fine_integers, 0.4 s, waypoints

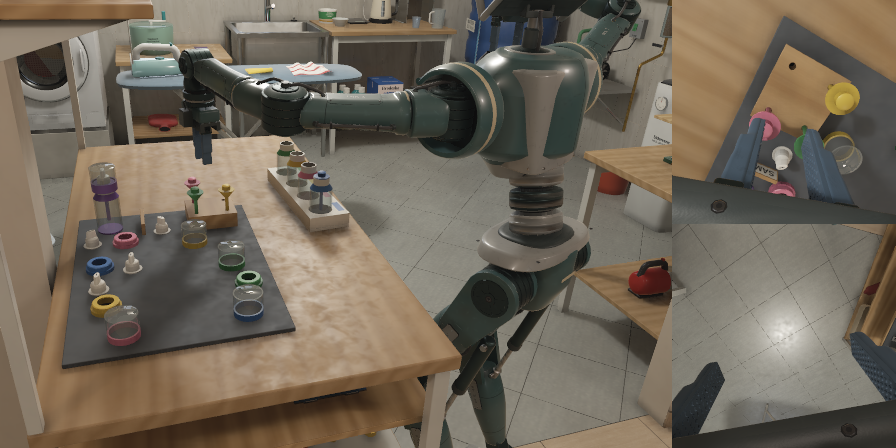R 346 -436 350, 0 0 -100, 0 100 0, 110. L 540 469 162, 0 -1 -100, -98 19 0, 33. Base. Camera -602 1170 639, 64 -63 -44, -69 -72 3
34576,-43630,35029,4,31409,-3,11000,53995,46871,16181,20034,-24177,82,3344,0,0,0

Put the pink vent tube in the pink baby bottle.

34559,-43620,35026,5,31416,3,11000,56013,48892,16157,20093,-24274,44,3344,-1,-2,1
